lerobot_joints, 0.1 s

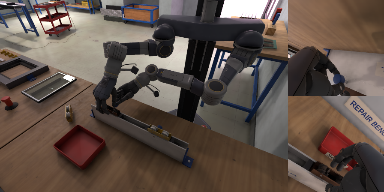R joints 63 91 -69 95 68 -83 41, 543 -331 112, 0 0 -100, 98 -21 0, 34, tips 15 22 124, 24 71 126, 6 72 126, -10 40 66, -22 39 59. L joints -29 78 -83 68 15 -59 -57, 485 -332 82, 97 -24 4, 14 69 71, 5, tips 15 -33 124, 15 -63 125, 7 -44 65, -9 -40 58, -21 -40 53. Torso joints 417. Base. Camera 934 -25 575, -71 -27 -65, -33 94 -2
{"right_j1.pos": 63.3, "right_j2.pos": 91.3, "right_j3.pos": -69.1, "right_j4.pos": 95.0, "right_j5.pos": 67.8, "right_j6.pos": -83.0, "right_j7.pos": 41.2, "right_grip.pos": 35, "right_thumb_x.pos": 14.7, "right_thumb_y.pos": 22.5, "right_thumb_z.pos": 124.3, "right_index_x.pos": 24.0, "right_index_y.pos": 70.9, "right_index_z.pos": 125.7, "right_middle_x.pos": 5.9, "right_middle_y.pos": 71.6, "right_middle_z.pos": 125.5, "right_ring_x.pos": -9.8, "right_ring_y.pos": 40.2, "right_ring_z.pos": 65.7, "right_little_x.pos": -21.6, "right_little_y.pos": 39.1, "right_little_z.pos": 59.4, "left_j1.pos": -29.3, "left_j2.pos": 77.8, "left_j3.pos": -82.5, "left_j4.pos": 67.9, "left_j5.pos": 14.6, "left_j6.pos": -58.9, "left_j7.pos": -57.4, "left_grip.pos": 6, "left_thumb_x.pos": 15.0, "left_thumb_y.pos": -33.1, "left_thumb_z.pos": 124.0, "left_index_x.pos": 15.4, "left_index_y.pos": -62.7, "left_index_z.pos": 125.2, "left_middle_x.pos": 6.6, "left_middle_y.pos": -44.0, "left_middle_z.pos": 65.4, "left_ring_x.pos": -9.5, "left_ring_y.pos": -40.2, "left_ring_z.pos": 58.1, "left_little_x.pos": -21.0, "left_little_y.pos": -39.7, "left_little_z.pos": 52.6, "t1.pos": 416.6, "forward.pos": 0.0, "left.pos": 0.0, "turn_left.pos": 0.0}

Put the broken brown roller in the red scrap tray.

{"right_j1.pos": 63.3, "right_j2.pos": 90.6, "right_j3.pos": -69.7, "right_j4.pos": 95.1, "right_j5.pos": 67.0, "right_j6.pos": -82.4, "right_j7.pos": 41.2, "right_grip.pos": 36, "right_thumb_x.pos": 14.8, "right_thumb_y.pos": 22.1, "right_thumb_z.pos": 124.3, "right_index_x.pos": 24.1, "right_index_y.pos": 71.1, "right_index_z.pos": 125.8, "right_middle_x.pos": 5.9, "right_middle_y.pos": 71.8, "right_middle_z.pos": 125.6, "right_ring_x.pos": -9.9, "right_ring_y.pos": 40.3, "right_ring_z.pos": 65.0, "right_little_x.pos": -21.4, "right_little_y.pos": 39.1, "right_little_z.pos": 59.5, "left_j1.pos": -29.4, "left_j2.pos": 77.5, "left_j3.pos": -82.6, "left_j4.pos": 69.3, "left_j5.pos": 14.1, "left_j6.pos": -60.3, "left_j7.pos": -56.8, "left_grip.pos": 0, "left_thumb_x.pos": 19.1, "left_thumb_y.pos": -64.6, "left_thumb_z.pos": 109.4, "left_index_x.pos": 22.0, "left_index_y.pos": -30.1, "left_index_z.pos": 109.4, "left_middle_x.pos": 6.6, "left_middle_y.pos": -44.4, "left_middle_z.pos": 63.7, "left_ring_x.pos": -9.5, "left_ring_y.pos": -40.8, "left_ring_z.pos": 57.6, "left_little_x.pos": -20.6, "left_little_y.pos": -40.1, "left_little_z.pos": 52.1, "t1.pos": 416.7, "forward.pos": -0.4, "left.pos": 0.2, "turn_left.pos": 0.0}
